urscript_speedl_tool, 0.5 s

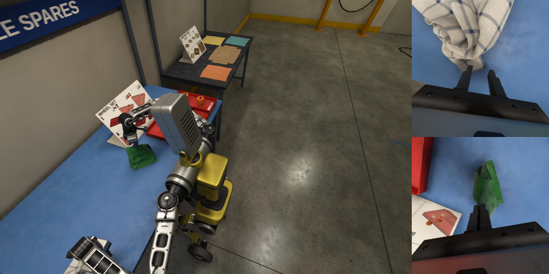R -416 875 731, -1 100 0, 32 1 -95, 3. L -430 966 158, 0 100 -1, 20 1 98, 35. Base. Camera 1005, 0 74 68, 100 0 0

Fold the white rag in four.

speedl(in_tool([0.028, -0.021, -0.082, 0.00, 0.00, 0.44]), a=5) # right
rq_move(243) # right
speedl(in_tool([0.004, 0.000, 0.022, 0.05, 0.00, 0.10]), a=5) # left
rq_move(173) # left
set_base([0.000, 0.000, 0.000])
